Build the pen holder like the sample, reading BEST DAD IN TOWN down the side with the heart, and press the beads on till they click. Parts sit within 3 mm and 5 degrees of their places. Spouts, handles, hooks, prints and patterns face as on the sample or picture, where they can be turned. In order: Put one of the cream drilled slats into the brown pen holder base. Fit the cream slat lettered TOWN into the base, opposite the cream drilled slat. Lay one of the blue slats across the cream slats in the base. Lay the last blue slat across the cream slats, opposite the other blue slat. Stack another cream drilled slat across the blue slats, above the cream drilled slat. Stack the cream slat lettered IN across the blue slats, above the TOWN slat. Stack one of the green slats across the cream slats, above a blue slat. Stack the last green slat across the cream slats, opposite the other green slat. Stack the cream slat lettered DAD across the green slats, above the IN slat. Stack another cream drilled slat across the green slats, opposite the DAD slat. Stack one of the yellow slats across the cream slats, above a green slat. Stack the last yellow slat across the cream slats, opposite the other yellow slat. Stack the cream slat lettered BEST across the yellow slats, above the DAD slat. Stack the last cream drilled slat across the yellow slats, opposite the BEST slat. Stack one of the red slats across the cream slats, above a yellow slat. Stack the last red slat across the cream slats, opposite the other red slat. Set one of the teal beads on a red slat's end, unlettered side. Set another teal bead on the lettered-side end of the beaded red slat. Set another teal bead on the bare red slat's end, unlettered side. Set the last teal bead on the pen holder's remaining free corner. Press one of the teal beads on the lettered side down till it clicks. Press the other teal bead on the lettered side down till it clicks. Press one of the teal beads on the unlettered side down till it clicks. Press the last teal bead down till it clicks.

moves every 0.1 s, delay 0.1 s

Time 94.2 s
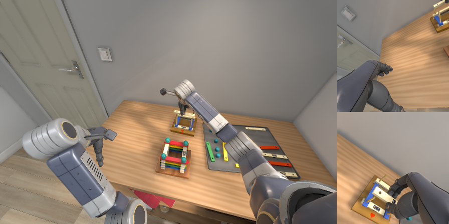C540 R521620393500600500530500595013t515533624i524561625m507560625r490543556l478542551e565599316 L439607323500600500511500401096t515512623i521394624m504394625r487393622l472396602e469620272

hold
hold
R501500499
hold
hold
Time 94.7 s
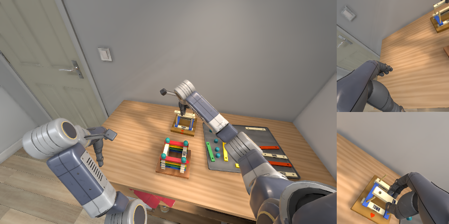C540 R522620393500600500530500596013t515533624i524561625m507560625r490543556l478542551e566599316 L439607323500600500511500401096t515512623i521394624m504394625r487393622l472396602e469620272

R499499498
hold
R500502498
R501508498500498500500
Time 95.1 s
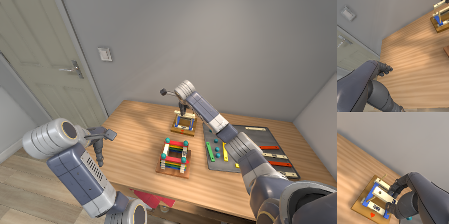C540 R522620393500600500530500596013t515533624i524561625m507560625r490543556l478542551e566599316 L439607323500600500511500401096t515512623i521394624m504394625r487393622l472396602e469620272

R501511498500497500500
R500510499
R499508499
R499506499
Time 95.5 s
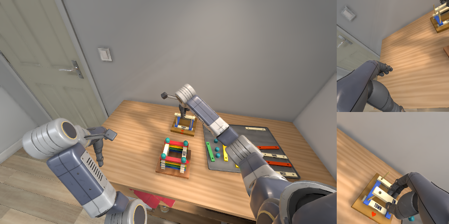C540 R522625393500600500527500596013t515533624i524561625m507560625r490543556l478542551e566602314 L439607323500600500511500401096t515512623i521394624m504394625r487393622l472396602e469620272

R500505499
R500505499
R500504498
hold
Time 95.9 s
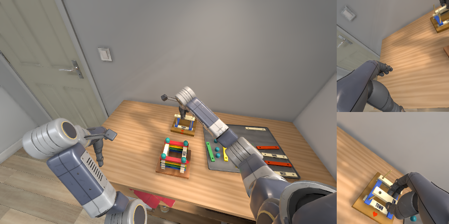C540 R522627393500600500527500596013t515533624i524561625m507560625r490543556l478542551e566603313 L439607323500600500511500401096t515512623i521394624m504394625r487393622l472396602e469620272

hold
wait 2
R499505499
R499512499e501502498
R500520499
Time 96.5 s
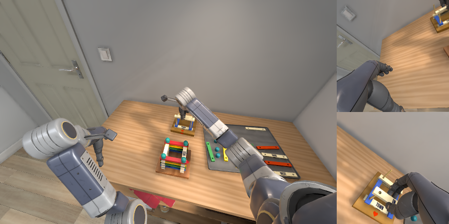C540 R522629392500600500527500596013t515533624i524561625m507560625r490543556l478542551e567604312 L439607323500600500511500401096t515512623i521394624m504394625r487393622l472396602e469620272

R501526499
R500527499
R500523499
R499516499
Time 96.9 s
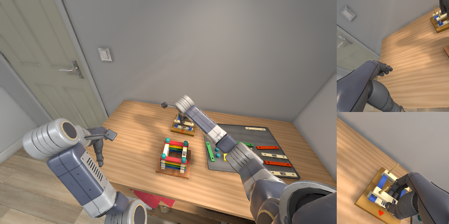C540 R522640393500600500527500596013t515533624i524561625m507560625r490543556l478542551e566609309 L439607323500600500511500401096t515512623i521394624m504394625r487393622l472396602e469620272

R500509499t501515495i499494498m499491496
Rt500505499i500498500m500497499
R500500499t500499500i500501500m500501500
Rt500498500i500502500m500502500
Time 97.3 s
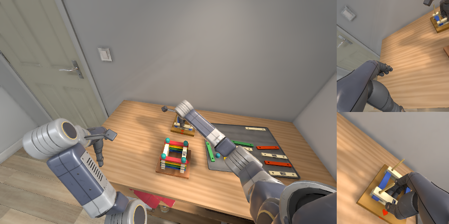C540 R522644393500600500527500596015t515532625i524561625m507561625r490543556l478542551e566610309 L439607323500600500511500401096t515512623i521394624m504394625r487393622l472396602e469620272

Rt500497500i500504500m500503500
Rt500497500i500504500m500504500
Ri500502500m500504500
Ri500501500r500499502l500499501
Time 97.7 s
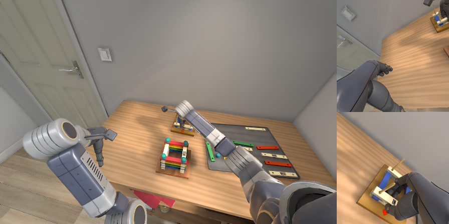C540 R522644393500600500527500596022t515528625i524565625m507565625r490543556l478542551e566610309 L439607323500600500511500401096t515512623i521394624m504394625r487393622l472396602e469620272

Rr500498506l500498505
Rm499500500r500498504l500499504
Rr500498506l501499506
Rr500499505
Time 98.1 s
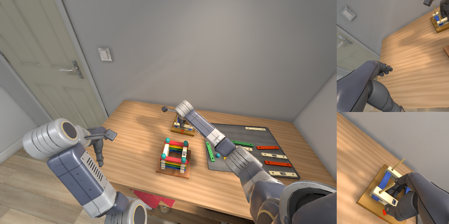C540 R522644393500600500527500596024t515528625i524566625m506566625r490541560l478540555e566610309 L439607323500600500511500401096t515512623i521394624m504394625r487393622l472396602e469620272

Rl501499504
R500498498r500500502
R500491498
R500482499r500500501
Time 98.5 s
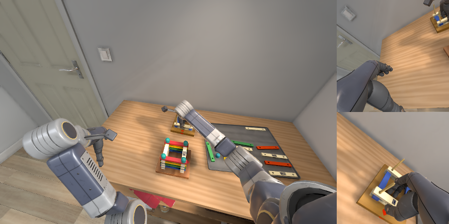C540 R522644392500600500527500596024t515528625i524566625m506566625r490540565l479539559e566609309 L439607323500600500511500401096t515512623i521394624m504394625r487393622l472396602e469620272

R499468500e501485510
R502457498e503481512
R512456494e509484508
R524464490
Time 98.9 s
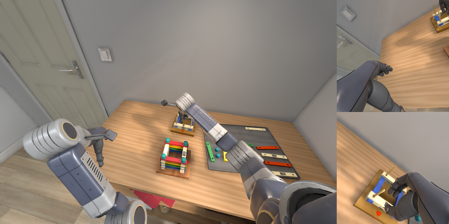C540 R523629392500600500527500596024t515528625i524566625m506566625r490540566l479539560e569604312 L439607323500600500511500401096t515512623i521394624m504394625r487393622l472396602e469620271

R536480487
R544497484
R548509483500499500500
R547513483e527516471
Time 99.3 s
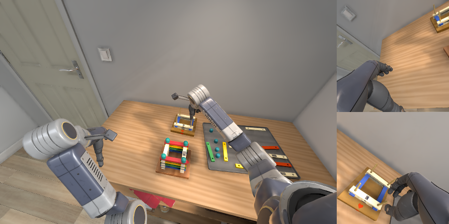C540 R540623386500600500527500596024t515528625i524566625m506566625r490540566l479539560e579608304 L439607323500600500511500401096t515512623i521394624m504394625r487393622l472396602e469620272

R546515483
R545516483
R545516483
R545517484500499499500
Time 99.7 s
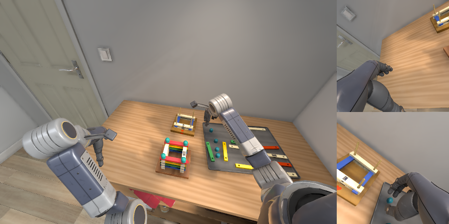C540 R560630379499600500526500596024t515528625i524566625m506566625r490540566l479539560e588615290 L439607323500600500511500401096t515512623i521394624m504394625r487393622l472396602e469620272

R545517484e511511469
R545517483e510509470
R545517483e507509471
R545516483500499500500
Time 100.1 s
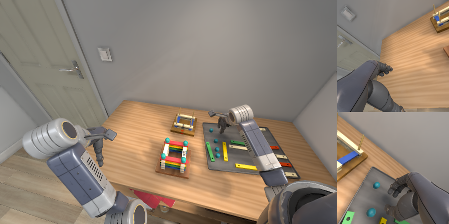C540 R580638372500600500525500597024t515528625i524566625m506566625r490540566l479539560e591620276 L439607323500600500511500401096t515512623i521394624m504394625r487393622l472396602e469620272

R543516484
R541515485
R531511488
R519506492
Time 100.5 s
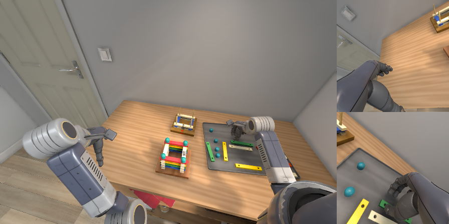C540 R598645366500600500525500597024t515528625i524566625m506566625r490540566l479539560e592622267 L439607323500600500511500401096t515512623i521394624m504394625r487393622l472396602e469620272

R508503496
R502500498
hold
hold
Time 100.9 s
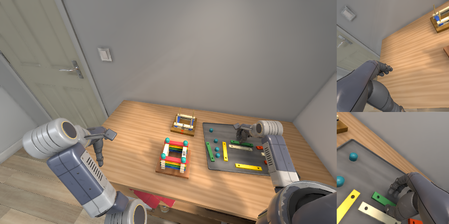C540 R602646364500600500525500597024t515528625i524566625m506566625r490540566l479539560e592623266 L439607323500600500511500401096t515512623i521394624m504394625r487393622l472396602e469620272

hold
hold
hold
R498498500
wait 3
R500504499
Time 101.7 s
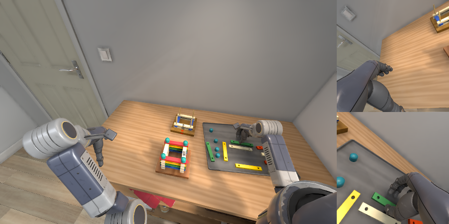C540 R602646365500600500525500597024t515528625i524566625m506566625r490540566l479539560e592622266 L439607323500600500511500401096t515512623i521394624m504394625r487393622l472396602e469620272

R500508500
R499511499
R499512499
R499511499e499500497
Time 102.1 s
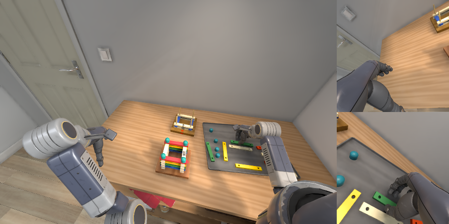C540 R602650365500600500525500597024t515528625i524566625m506566625r490540566l479539560e590624265 L439607323500600500511500401096t515512623i521394624m504394625r487393622l472396602e469620272

R499508498e500499498
R500503498
hold
Rt500504500i499496500m500496500
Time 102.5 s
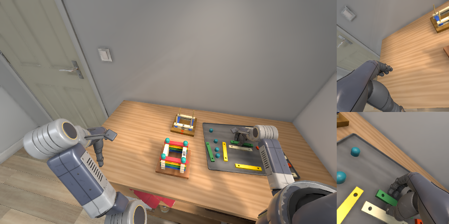C540 R602653365500600500525500597023t515528625i524566625m506566625r490540566l479539560e590624265 L439607323500600500511500401096t515512623i521394624m504394625r487393622l472396602e469620272

Rt500505500i499495500m500495500
Rt500505500i500495500m500495500
Rt500506500i500495500m500495500
Rt500506498i500498499m500498499
